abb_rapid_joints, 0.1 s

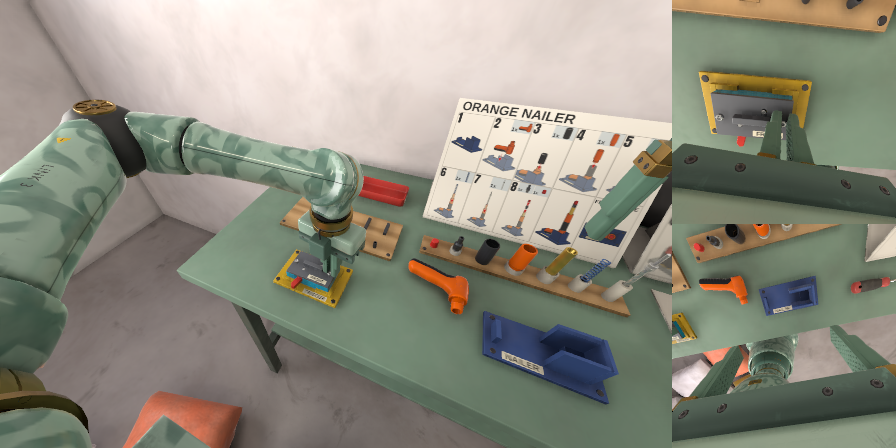R joints 131 43 -87 104 -115 134 -165, 469 -200 279, -1 -1 -100, 0 -100 1, 110. L joints 110 40 -103 115 120 -96 94, 468 160 48, -1 1 -100, -15 -99 -1, 8. Torso joints 212. Base. Head 24 43. Camera 199 33 449, 67 29 -69, 40 -92 0
T_ROB_R: MoveAbsJ [130.5,43.4,-87.0,104.0,-115.1,134.1,-165.2], vmax, fine, tool0;
T_ROB_R: g_MoveTo 110.0;
T_ROB_L: MoveAbsJ [110.1,40.4,-103.4,114.7,119.7,-95.9,94.0], vmax, fine, tool0;
T_ROB_L: g_MoveTo 8.1;
Set_torso [211.7];
Set_base [0.0,0.0,0.0];
Set_head [23.6,43.3];

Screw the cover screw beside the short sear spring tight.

T_ROB_L: MoveAbsJ [107.3,40.7,-100.1,115.1,119.1,-98.4,74.0], vmax, fine, tool0;
T_ROB_L: g_MoveTo 6.8;
Set_base [-0.2,0.2,0.0];
